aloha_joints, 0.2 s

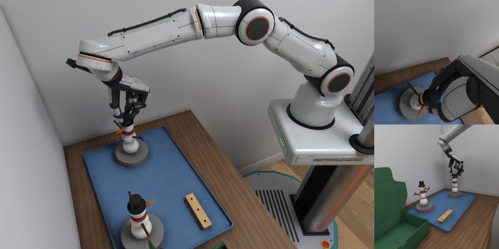R joints -10 52 52 -58 114 94, 740 34 215, 9 14 -99, -49 -86 -17, 23, tips 21 44 177, 35 89 178, 9 88 177, -15 61 79, -31 59 72. Torso joints 583. Base. Camera 544 743 814, -2 -74 -67, -100 2 1
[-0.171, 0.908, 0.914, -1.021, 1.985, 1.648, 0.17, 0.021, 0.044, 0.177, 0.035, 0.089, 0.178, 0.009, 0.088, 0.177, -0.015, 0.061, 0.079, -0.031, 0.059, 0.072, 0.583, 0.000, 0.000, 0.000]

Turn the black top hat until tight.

[-0.142, 1.057, 0.649, -1.107, 2.329, 1.719, 0.06, 0.023, 0.057, 0.173, 0.033, 0.081, 0.176, 0.009, 0.083, 0.176, -0.015, 0.061, 0.079, -0.030, 0.059, 0.072, 0.583, 0.000, 0.000, 0.000]
